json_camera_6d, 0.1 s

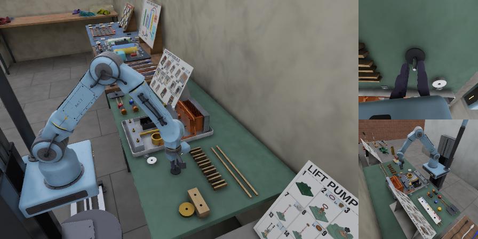R -23 201 997, 2 82 57, -80 36 -49, 19. Base. Camera 772, -3 -82 -57
{"arm": {"position": [-0.023, 0.201, 0.997], "rotation": [0.605, 0.442, -0.662, -0.796, 0.362, -0.486], "gripper": 0.019}, "base": [0.000, 0.000, 0.000]}

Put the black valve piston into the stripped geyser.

{"arm": {"position": [-0.021, 0.203, 1.000], "rotation": [0.606, 0.442, -0.662, -0.795, 0.364, -0.485], "gripper": 0.002}, "base": [0.000, 0.000, 0.000]}
